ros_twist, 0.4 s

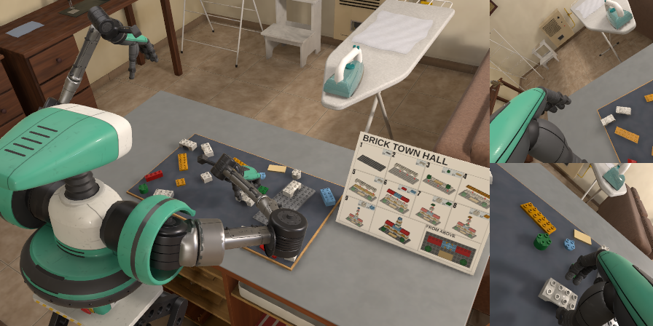R 532 -128 56, 1 0 -100, 99 -12 1, 42, tips 15 19 124, 23 76 125, 6 76 125, -10 40 66, -21 39 60. L 557 215 446, 0 0 -100, -100 0 0, 96, tips 15 12 123, 21 -106 124, 4 -106 125, -13 -107 122, -28 -104 102. Base. Camera -446 -755 1148, 65 41 -64, 47 -88 -8

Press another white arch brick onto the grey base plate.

right_twist: {linear: {x: 0.002, y: 0.003, z: -0.024}, angular: {x: 0.03, y: 0.00, z: -0.02}}
right_gripper: {position: 0.043}
right_thumb: {thumb_x: 0.000, thumb_y: 0.000, thumb_z: 0.000}
right_index: {index_x: 0.000, index_y: 0.000, index_z: 0.000}
right_middle: {middle_x: 0.000, middle_y: 0.000, middle_z: 0.000}
right_ring: {ring_x: 0.000, ring_y: 0.000, ring_z: 0.000}
right_little: {little_x: 0.000, little_y: 0.000, little_z: 0.000}
left_twist: {linear: {x: 0.000, y: 0.000, z: 0.000}, angular: {x: 0.00, y: 0.00, z: 0.00}}
left_gripper: {position: 0.096}
left_thumb: {thumb_x: 0.000, thumb_y: 0.000, thumb_z: 0.000}
left_index: {index_x: 0.000, index_y: 0.000, index_z: 0.000}
left_middle: {middle_x: 0.000, middle_y: 0.000, middle_z: 0.000}
left_ring: {ring_x: 0.000, ring_y: 0.000, ring_z: 0.000}
left_little: {little_x: 0.000, little_y: 0.000, little_z: 0.000}
cmd_vel: {linear: {x: 0.000, y: 0.000}, angular: {z: 0.000}}
